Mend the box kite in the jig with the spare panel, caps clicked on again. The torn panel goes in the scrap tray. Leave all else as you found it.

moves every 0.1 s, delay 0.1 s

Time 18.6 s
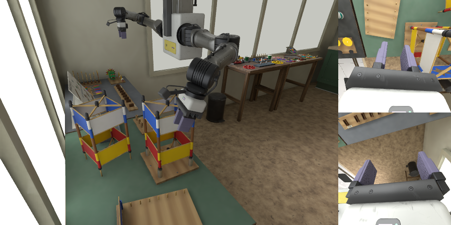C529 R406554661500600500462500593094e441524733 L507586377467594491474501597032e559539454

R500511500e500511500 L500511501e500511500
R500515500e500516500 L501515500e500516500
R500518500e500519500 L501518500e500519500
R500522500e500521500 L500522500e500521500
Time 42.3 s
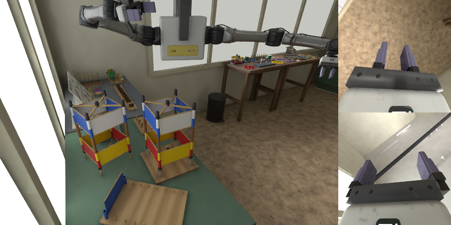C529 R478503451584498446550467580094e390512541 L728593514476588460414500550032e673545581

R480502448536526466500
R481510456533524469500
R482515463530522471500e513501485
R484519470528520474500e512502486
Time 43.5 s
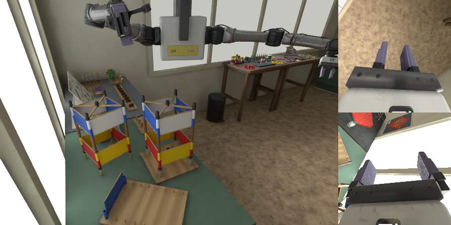C529 R462516416527525407494404473094e403510526 L728593514476588460414500550032e673546581

R500500500500500500500
hold
R500500500500501500460
R500502500501502499460 L500495500
R501505501503503498460 L499488499
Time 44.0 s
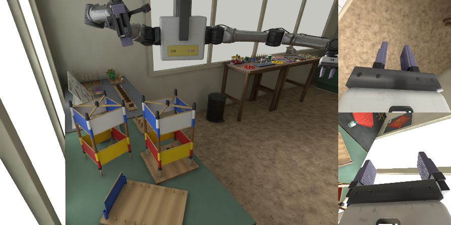C529 R462516416526526407492404472094e403511526 L728593514476588460414500550032e673546581

R501510503506505497500 L492477496500499500500
R502516505510509495500 L482468491500498500500
R502521506512511493460 L470470486
R502523506512512493460 L460479480500499500500
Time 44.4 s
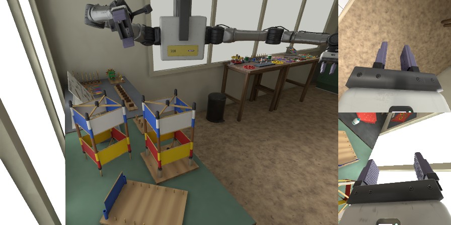C529 R463520417519533407484408464076e404511525 L724584512477588459413500549032e674543586

R501523506513512493465 L453488477501499500500
R502523507514512492500 L451494475500498500500
R502523507513513492500e509497494 L451498475
R502523507513513493500 L451499476500499500500
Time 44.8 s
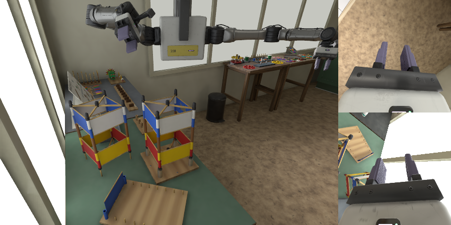C529 R463530420508548413467419452040e407511522 L705577503478589459412500547032e675542593

R502522507513512493500 L451499476
R503522507513512492500 L451499475500499501500
R503523507513513492500 L451499475
R503523508514513492500 L451499476501499500500
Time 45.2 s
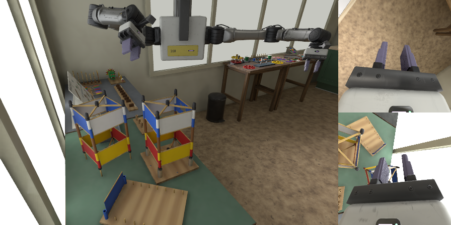C529 R464540423499564423449434446032e410511520 L684577493479589459411500545032e675542591

R503523508514512492500 L451499476501499500500
R502522508513512492500e509502493 L451499476500498500500
R503522508513512493500e506500497 L451499476e497497476
R504522508513512493500e509505492 L451499476500499500500
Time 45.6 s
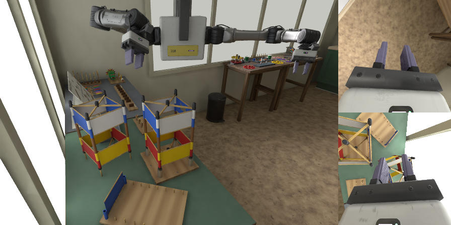C529 R465549426495577436433450445032e414513516 L666576484480589460410500544032e674543583

R503523507513513493500e508509492 L452498475500499500500
R503522508513513492500e507509493 L451499476
R504522509513512492500 L451499476500499500500
R504522509513512492500 L451499476500498500500
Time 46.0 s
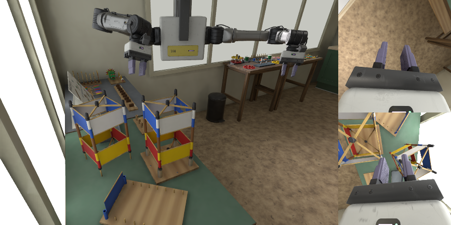C529 R467560430494589456417471453032e418516513 L642576472481589459409500542032e671542570

R504522508513512492500 L451499476
R504521508513512492500 L451499476501499500500e482495461
R504520508513512493500 L451499476501499500500
R504520507512511493500 L451498475500499500500
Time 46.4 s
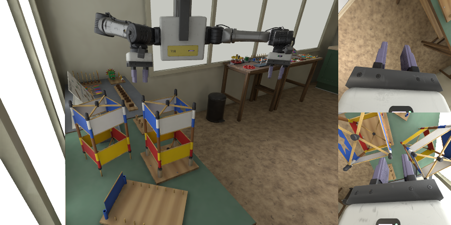C529 R469569434499597474407489465032e420520510 L621576462482590459408500540032e665542554

R503518505508508495500 L451499476500498500500
R501518503 L451499476
R500512501501501500500 L451499476500499500500e470496463
L452499475500499500500e468494465
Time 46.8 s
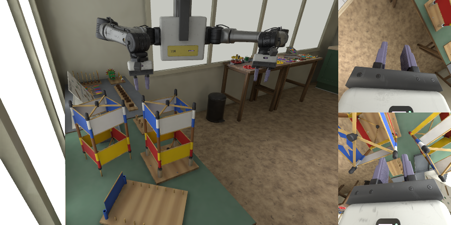C529 R470576436503599486403500475032e421525508 L602575453483590460408500538032e654541537

L451498475500499500500
L451498476500498500500
L451498476
L451499476500499500500
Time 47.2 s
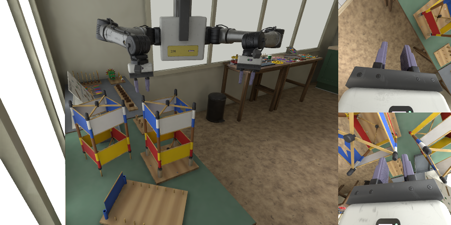C529 R470578436503599487403500476032e421526508 L578574441484590460407500536032e638539522

L451499476500499500500e455497473
L451499476500498500500e451494475
Re501498500 L451499476
L451499476500499500500
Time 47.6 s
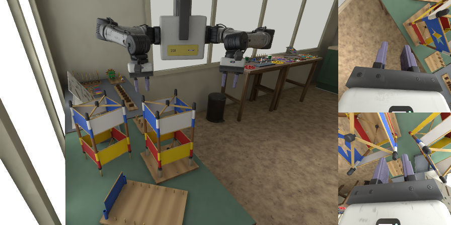C529 R470578436503599487403500475032e421525508 L560574432485590460406500535032e619537510

L451497476500499500500
L451499475
R500501500 L453499477499499500500
L456500478499498500500
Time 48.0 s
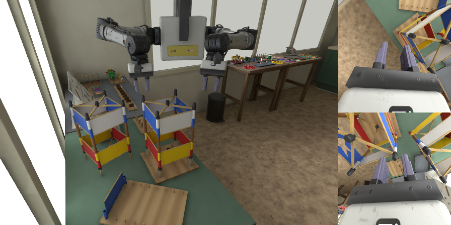C529 R470578436503599487403500475032e421525508 L536573421486591460406499533032e593537503

L469505484
L485511492
L498511497
hold
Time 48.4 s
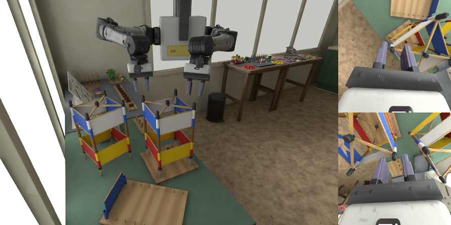C529 R470578436503599487403499475032e421525508 L522576414486590460405500531032e571539503

hold
hold
R500505500 L500505500
R500511500 L501510500
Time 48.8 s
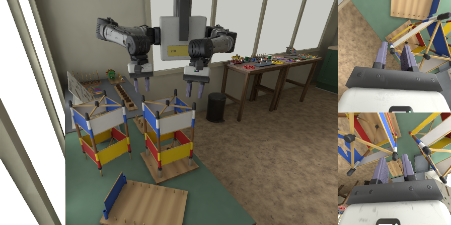C529 R470578436503599487403500475032e421525508 L522577414486590459405500531032e571540503

R500516500 L501516500501500499500
R500517500 L500517500
R500516500500499499500 L499517500
R500513500 L500513500
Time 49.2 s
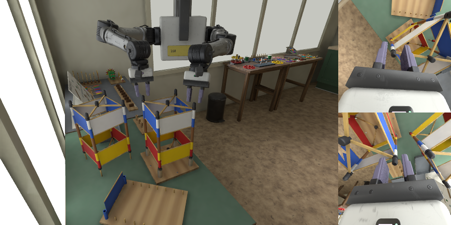C529 R470584436503599487403500475032e421528508 L522583414487591460405500531032e570543503

R500507500500500500500 L500507500
hold
hold
R500500500500500500468 L500500500500500500468
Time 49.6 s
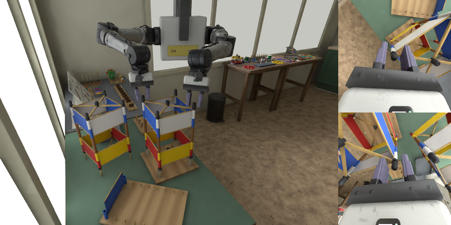C529 R470588436504599487403500475032e421530507 L522586414487591460405500531032e570545503

hold
hold
hold
hold
hold
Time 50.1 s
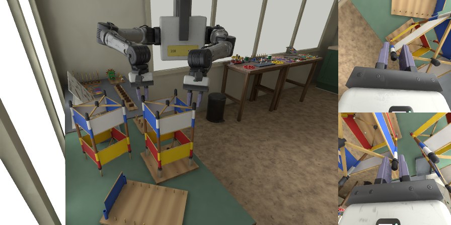C529 R470588436504599487403500475014e421530507 L522586414487591460405500531022e570545503

hold
hold
L500500501
L501500504
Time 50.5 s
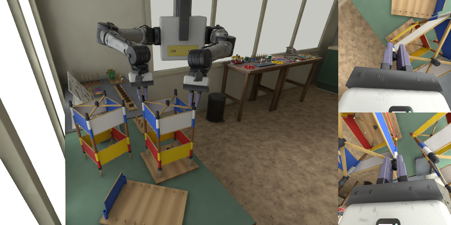C529 R470588436504599487403500475013e421530507 L522586414487591460405500531013e570545503

L503499508
L505499510e521496498
L504498510e518494499
L503495508
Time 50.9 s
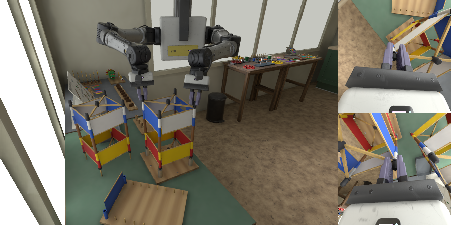C529 R470588436504599487403500475013e421530507 L523586417487590459405500531013e576544502

L502492506
L502489504
L502485503
L502483502
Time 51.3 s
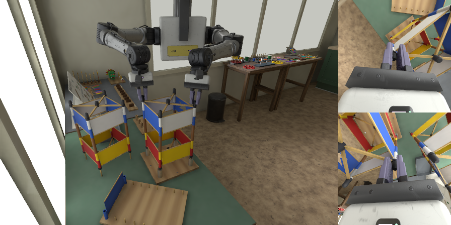C529 R470588436504599487403500475013e421530507 L524585419487590459405500531013e580544502

L502492502
hold
hold
hold
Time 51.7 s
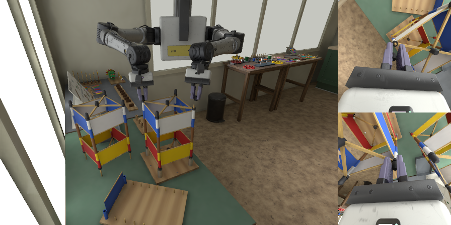C529 R470588436504599487403500475013e421530507 L524581419487591460405500531013e581541502

hold
R501500504
R503499509
R504499511
R503498509
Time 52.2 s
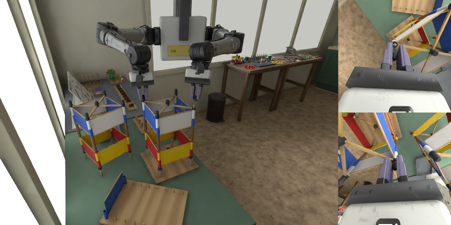C529 R471588437503599486403500475013e420530508 L524581419487591460405500531013e580541502

R503495507
R503492505
R502489504
R502485503e500489502
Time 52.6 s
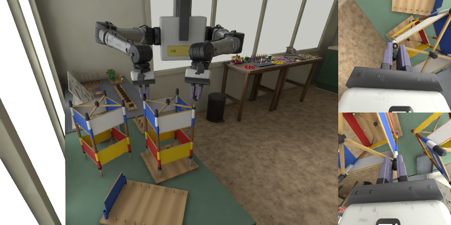C529 R471588440503599486403499475013e419529509 L524581419487591460405500531013e580541502

R501489503
R501494501 L500501501
R501496500
hold
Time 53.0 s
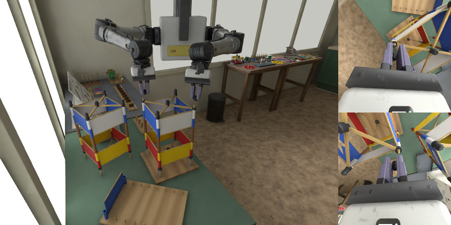C529 R472583441504599487403500475012e419526509 L524581419487591460405500531013e580541502

hold
hold
R497494502500498500500 L497496505
R493490506500495500500 L493492512500501500500
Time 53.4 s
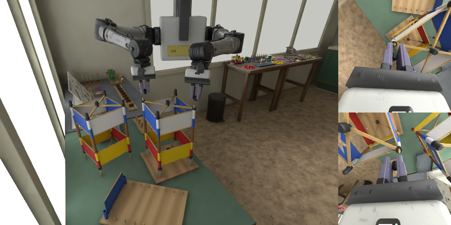C529 R472582441504599487403500475012e419526509 L524581420487591460405500531013e580541502

R485496513500491500500 L485492525500502500500
R480510518500487500500 L478496538500502500500
R483531516500486500500 L474499546500502500500e514493501
R489548510500487500500 L472501549501502500500e510492502
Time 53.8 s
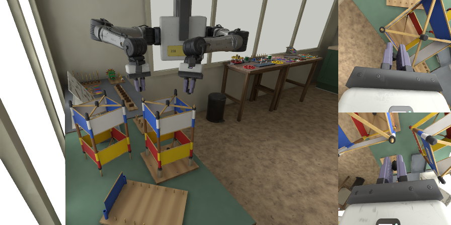C529 R466583447506599487408500460012e412526514 L517578432486590460406501533013e586539503

R495556505500489500500 L472501549501503500500
R497556503500491500500e501526496 L472502550501503501500
R498557502500492500500e504525495 L472509548500503501500
R500557501500491500500e507525493 L474519545500503500500
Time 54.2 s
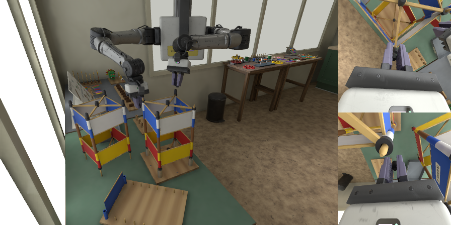C529 R463607449508599488416500446012e409537514 L505579453484590460407500537013e588537503

R500557500500490500500 L477533538501504500500
R500556500500490500500 L483543529501504500500
R500556500499489500500 L488550519500503500500
R501556500499489500500e514531496 L493554512500503500500e495529500
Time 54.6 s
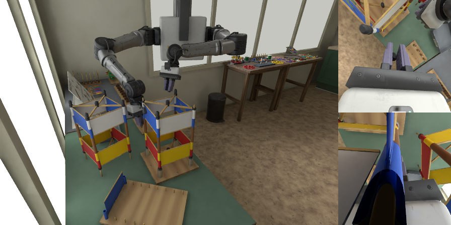C529 R463629449509599490423501436012e412549512 L497591467482591462409500541013e585543502

R500556500500489500500e516531496 L496556507e496530503
R500555500500489500500e518533497 L498556503500502500500e496531504
R500550501499490500500e517532499 L499557501500503500500e494533504
R500542501499492500500 L500557501500503500500e494533506
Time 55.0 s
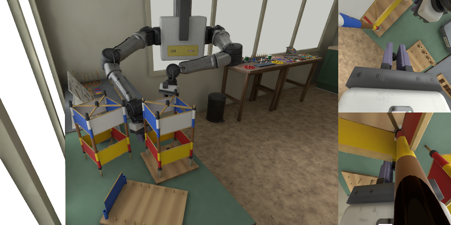C529 R463656449511599492437500423012e419563510 L495618470481591462411500545013e582556503

R500530500500495500500 L500556500500502501500e493533507
R500518499 L499555500499502501500e493532509
R500511499 L500556500499503500500e490533510
R500509500 L500555500500503500500e487532511
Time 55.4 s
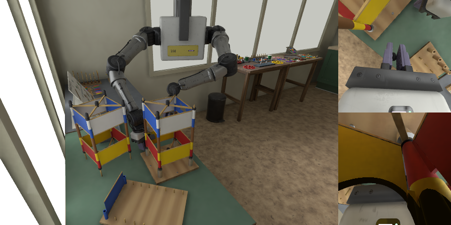C529 R464667449512599492442500419012e425573510 L495642470479590463412500548013e579570506

R500506501 L499550500500502500500e487529512
L500542500500502500500e488524511
L500530500
L501518500
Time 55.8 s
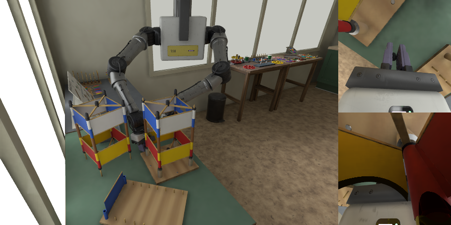C529 R463669449511599492441500419012e426575510 L494663471478591464414500551013e574583511

L500511500
R500500500500500500519 L500509500500500500519
L500505500
hold
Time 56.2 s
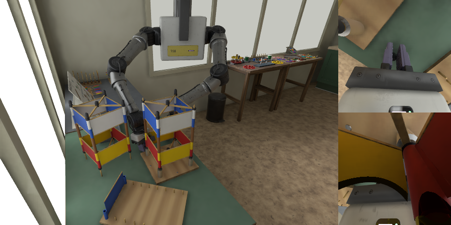C529 R463669449511599492441500419012e426575510 L495667470478591464414500551013e572587514

hold
hold
R499500497
R499499495499500500500
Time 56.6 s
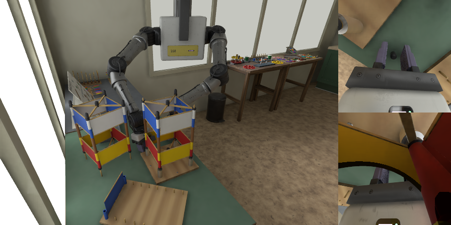C529 R464669450512599493442501419031e426574510 L495668471478591464414500551032e572587514

hold
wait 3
L499499496
hold
hold
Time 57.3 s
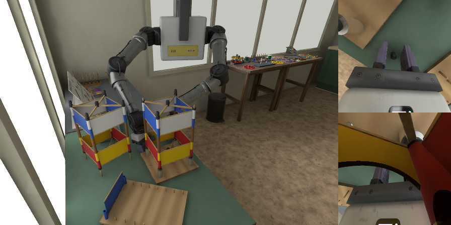C529 R464669450512599492442501419031e426574510 L495668471478591464414500551032e572587514

hold
R499492495 L500492498
R499483495 L500482498
R500467495498502500500 L500468498501500499500
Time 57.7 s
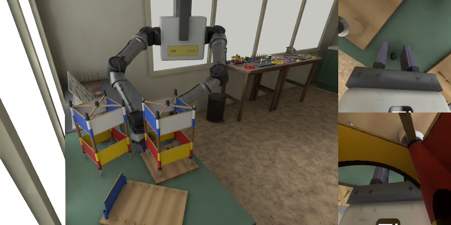C529 R463669450511599493442501419031e425574510 L494667471478591464414500551032e572586513

R500455498498505499500 L501457499503501498500e510471486
R500449500497507498500 L501450501504501497500e509465485
R500446499497509498500 L501446501505501497500e509464487
R500444499497510498500 L500444501506502496500e506465489
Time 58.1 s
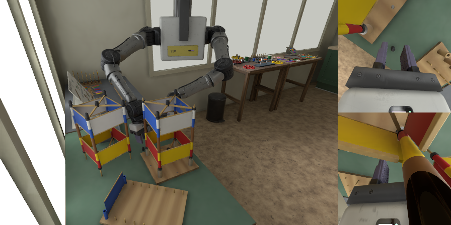C529 R463651449512599488437499423031e417563511 L495650470480592467415500552032e576575508

R500444499497509498500 L501445500506502496500e505466491
R500445499496509498500 L500445501506502496500e502465492
R501445499497510498500e486469508 L501444501506501496500
R501444499497510498500e488471508 L501444501506501496500e500479496
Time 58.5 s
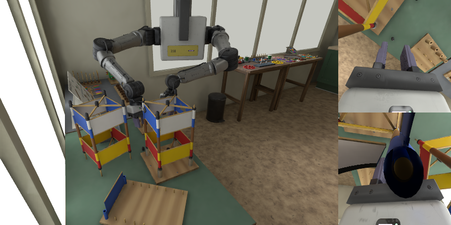C529 R463627448513597481426497433031e409549514 L495626471484596475416500554032e578560504

R501444497497509498500e490473508 L501445499506502496500e499469497
R501446496497509498500e493476506 L503446497506502496500e497463496
R504445491497509497500e498474504 L505444492505501496500e497463498
R507447484496511497500 L509449487507501496500
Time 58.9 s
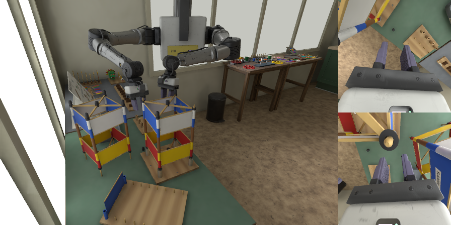C529 R464603448512596475417496444031e405537517 L496602470489598483417500556032e578546502

R511451478496512498500 L512453480508502495500
R515461468495513497500 L517464471508502495500
R520470459495513497500 L519475466507502495500
R522483453495513497500 L517489472505501496500
